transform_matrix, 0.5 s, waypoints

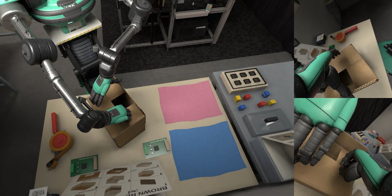R 579 -81 1003, -9 6 -99, -1 100 6, 9, tips 17 41 119, 20 62 123, 4 67 124, -12 67 122, -28 68 109. L 454 -57 1051, 0 28 -96, 0 96 28, 96, tips 15 31 111, 21 -122 113, 4 -124 112, -12 -121 113, -28 -117 92. Base. Camera 906 -169 1711, -41 31 -86, 60 80 0
right matrix: -0.996 -0.015 -0.090 0.579 -0.020 0.998 0.056 -0.081 0.089 0.058 -0.994 1.003; gripper: 0.009; thumb: 0.017 0.041 0.119; index: 0.020 0.062 0.123; middle: 0.004 0.067 0.124; ring: -0.012 0.067 0.122; little: -0.028 0.068 0.109
left matrix: -1.000 -0.002 -0.004 0.454 -0.003 0.959 0.283 -0.057 0.003 0.284 -0.959 1.051; gripper: 0.096; thumb: 0.015 0.031 0.111; index: 0.021 -0.122 0.113; middle: 0.004 -0.124 0.112; ring: -0.012 -0.121 0.113; little: -0.028 -0.117 0.092
base: 0.000 0.000 0.000

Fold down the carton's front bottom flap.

right matrix: -0.995 -0.015 -0.097 0.577 -0.019 0.999 0.043 -0.083 0.096 0.044 -0.994 0.999; thumb: 0.017 0.040 0.120; index: 0.020 0.060 0.123; middle: 0.004 0.068 0.124; ring: -0.013 0.067 0.122
left matrix: -1.000 -0.006 0.000 0.455 -0.005 0.893 0.449 -0.063 -0.003 0.449 -0.894 1.037; thumb: 0.015 0.028 0.113; index: 0.021 -0.123 0.113; middle: 0.004 -0.126 0.111; ring: -0.013 -0.122 0.112; little: -0.028 -0.117 0.093
